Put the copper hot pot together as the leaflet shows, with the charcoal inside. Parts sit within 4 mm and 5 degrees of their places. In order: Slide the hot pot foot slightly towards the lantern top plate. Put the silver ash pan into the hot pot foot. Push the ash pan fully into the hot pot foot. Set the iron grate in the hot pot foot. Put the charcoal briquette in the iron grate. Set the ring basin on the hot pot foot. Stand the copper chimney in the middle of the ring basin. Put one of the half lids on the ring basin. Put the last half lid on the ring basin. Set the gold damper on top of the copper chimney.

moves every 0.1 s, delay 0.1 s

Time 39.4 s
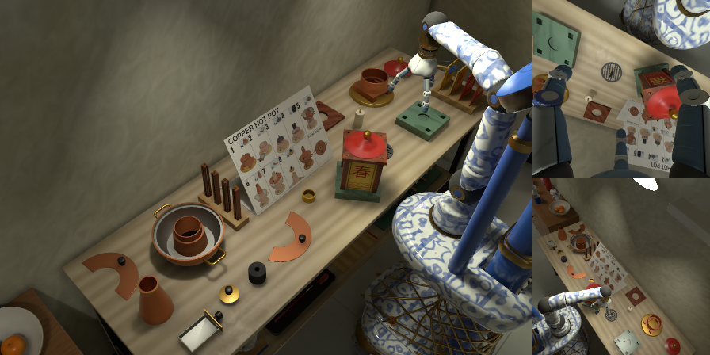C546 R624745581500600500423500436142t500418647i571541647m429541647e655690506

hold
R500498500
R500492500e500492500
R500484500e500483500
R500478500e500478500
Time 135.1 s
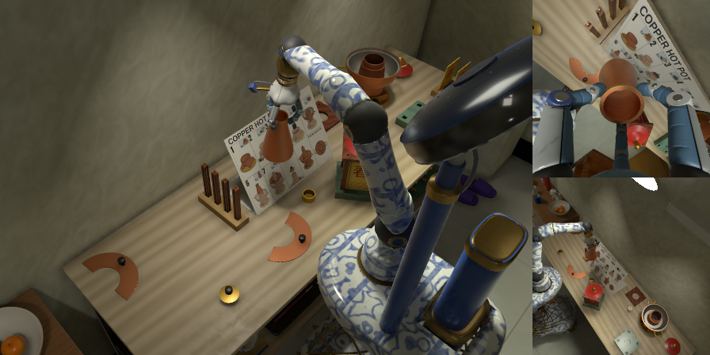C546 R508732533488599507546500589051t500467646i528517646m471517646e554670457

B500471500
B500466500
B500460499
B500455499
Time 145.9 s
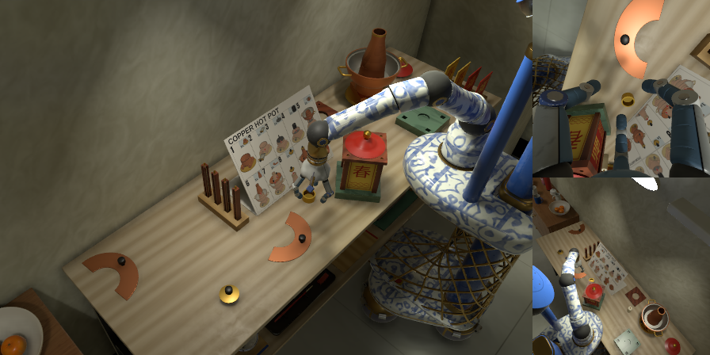C546 R534788504499600502427498568067t500458646i536521647m464521647e611695520

R483534462499491500500
R488529477499494501500
R494522489
R498512497
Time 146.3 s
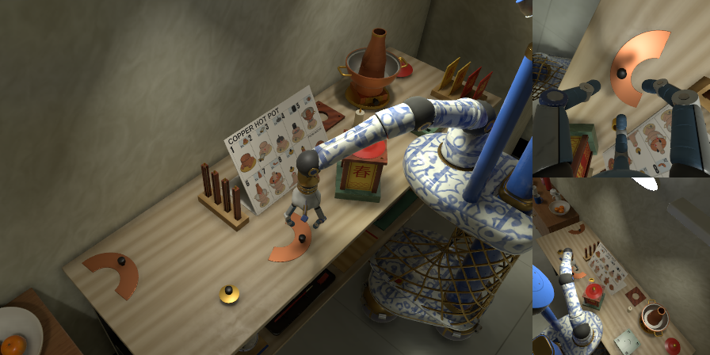C546 R529800491500600501420499560067t500458646i536521647m464521647e603711514

R499504500499500500500
hold
hold
hold
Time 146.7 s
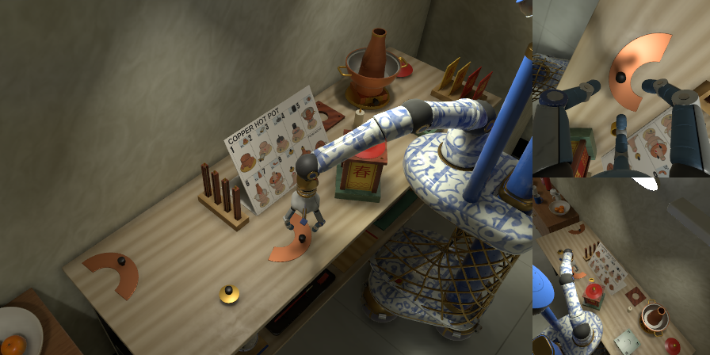C546 R528803490500600500419500559067t500458646i536521647m464521647e602713513

hold
hold
R499500501
hold
R500499501
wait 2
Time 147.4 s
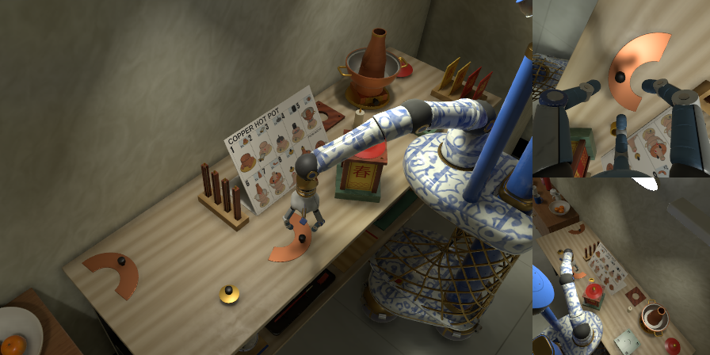C546 R528803490500600500420500559067t500458646i536521647m464521647e601713514

R500506500t500505500i496498500m504497500
R501511500
R501515500i496498500m504497500
R501515500t500505500i496497500m505497500
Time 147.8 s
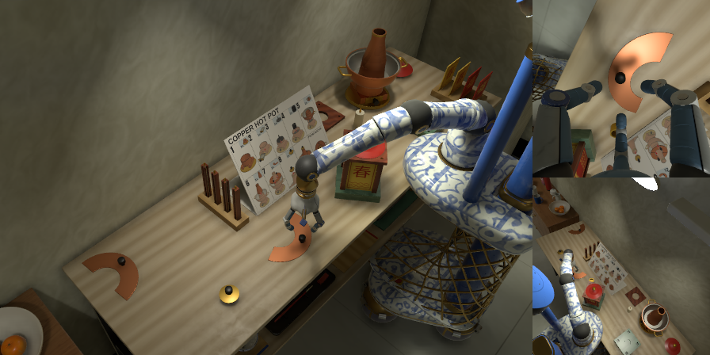C546 R528805490500600500420499559063t500461646i535520647m465520647e601714513

R500516500i496497500m505498500
R501516500t500505500i496497500m505498500
R501516500t500504500i495498500m505497500
R500515500t500504500i495498500m505497500
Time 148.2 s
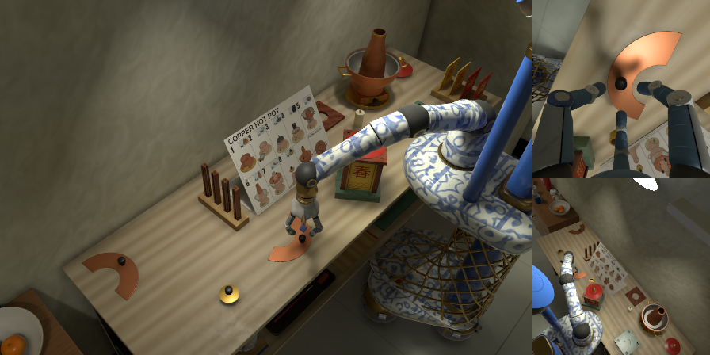C546 R528812490500600500420500559050t500467646i529517647m472517647e600718513

R500515500t500504500i495498500m505497500
R500515500t500504500i496497500m505497500
R501514500t500504500i496497500m505497500
R501512500t500504500i496497500m505497500
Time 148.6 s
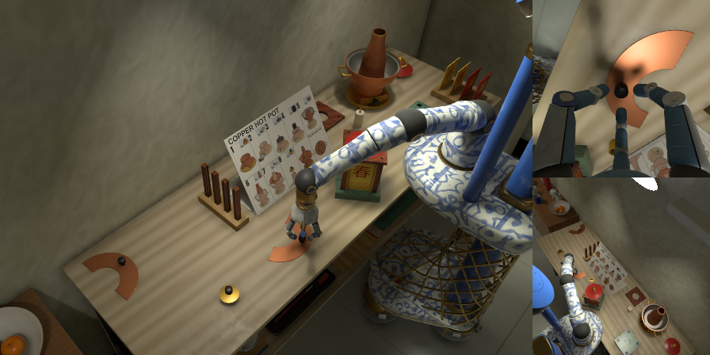C546 R528819490500600500420500559038t500472646i524514647m477513647e599721512

R500509500t500504500i495498500m505497500
R500506500t500504500i495498500m505497500
R500503501t500504500i495498500m505497500
Rt500504500i496497500m505497500
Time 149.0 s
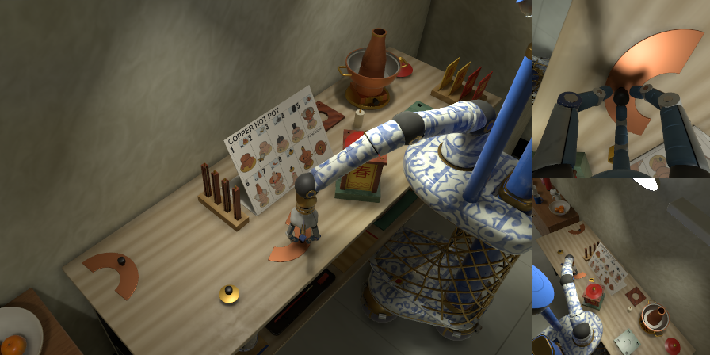C546 R529823490500600500420500559027t500477646i519511647m483510647e598723512

Rt500504500i496497500m505497500
Rt500504500i500500499m501499499
Rt500504498i493496496m507496496
Rt500514493i480489488m520489487
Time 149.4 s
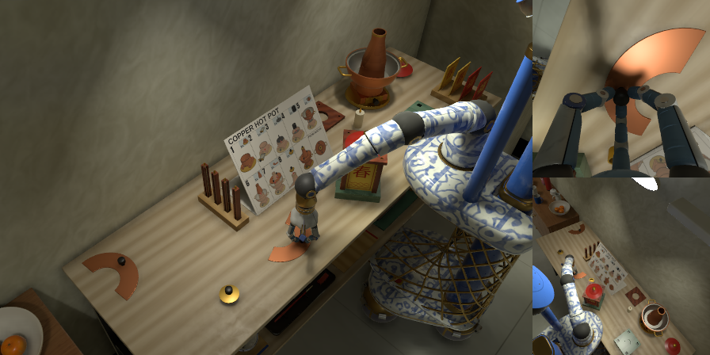C546 R529823490500600500420500559020t500481647i517510647m486508647e598723512

Rt500522487i470483479m530483478
hold
R500497500t500522487i471483479m529484478
R501489501500499500500i470483478m530484477
R501479504500498500500t500522487
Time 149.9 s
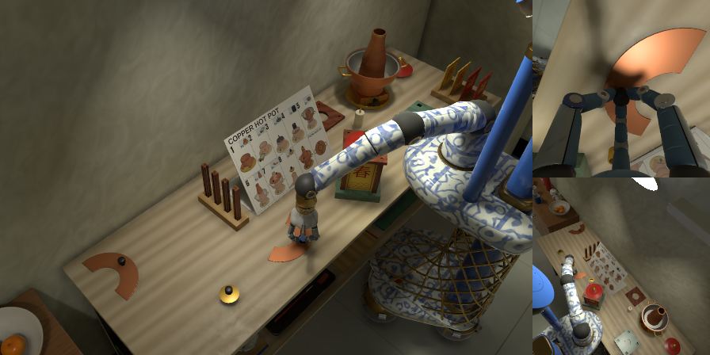C546 R529823490500600500419500559016t500483645i515509646m488507646e598723512

R504466514500495500500t500523487i469482477m531483476e509472505
R507457527500491500500t500524486i468481475m532482474
R511456540500486500500
R513460549500482500500
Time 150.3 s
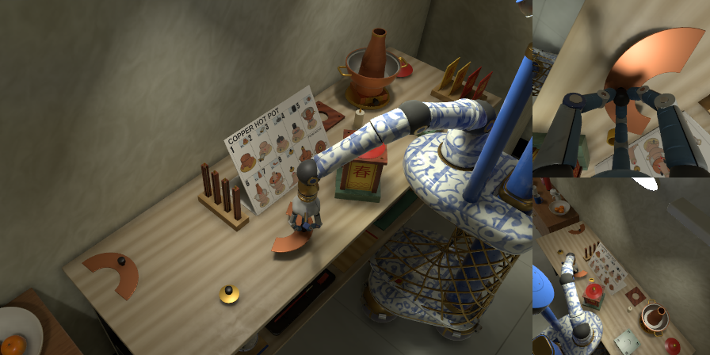C546 R530811496500600500415500553016t500483645i515509646m488507646e601712515

R514463551500481500500
R514463551500481500500
R514463553500481499500
R514464553501481499500
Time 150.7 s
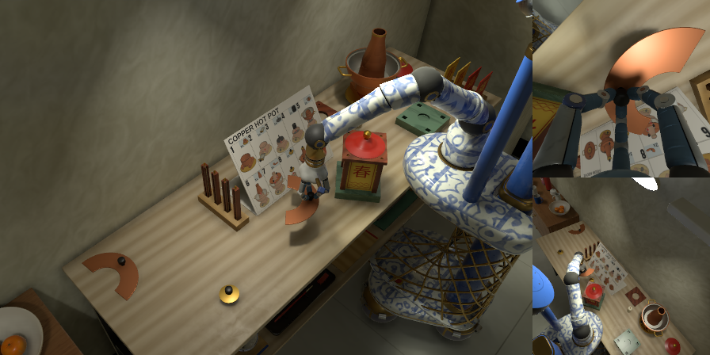C546 R536794516499600499404499529016t500483645i515509646m488507646e608694527

R514464552501481499500
R515463552500482500500
R515463553500481500500
R515464554500481500500
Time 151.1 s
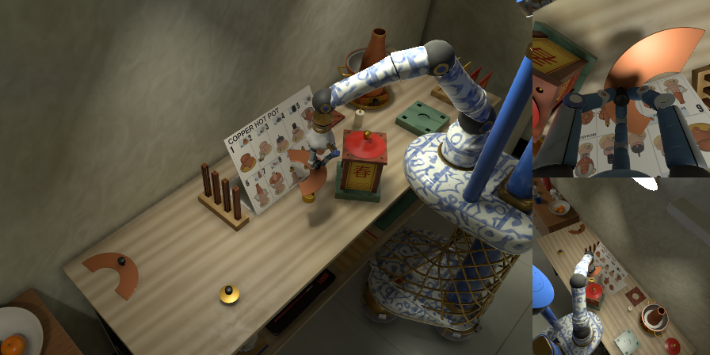C546 R542779538499600499400499502016t500483645i515509646m488507646e616682541

R517467554500481499500
R518470554501481499500e519487519
R520473555501482500500e518489517
R521475556500482500500
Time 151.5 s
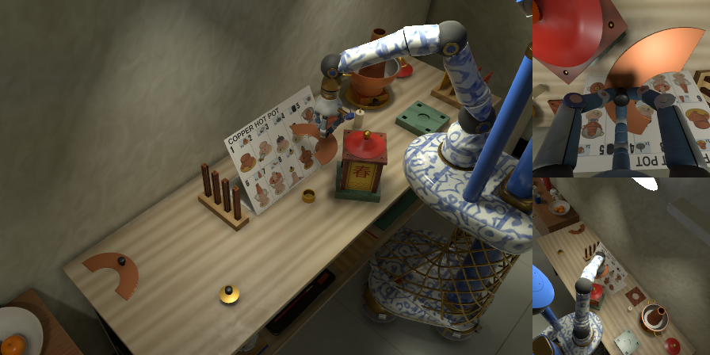C546 R549766561500600499403499475016t500483645i515509646m488507646e625675551

R523478557500482500500
R524482557500482500500
R529490556500481500500
R533499553500481499500
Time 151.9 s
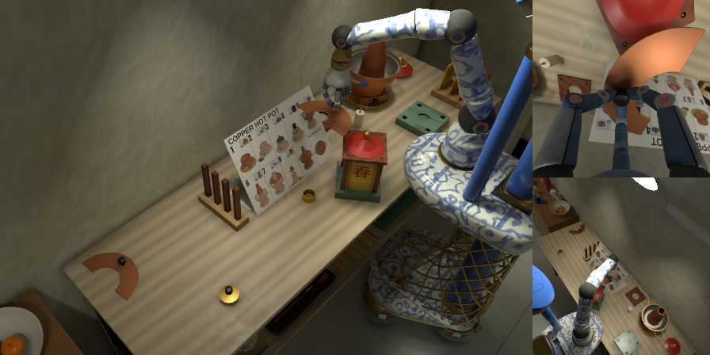C546 R559756584499600498413498450016t500483645i515509646m488507646e633671559

R536510549501481500500
R537520545501481500500i467482475m532483474
R537524541500482500500
R534523537500484500500
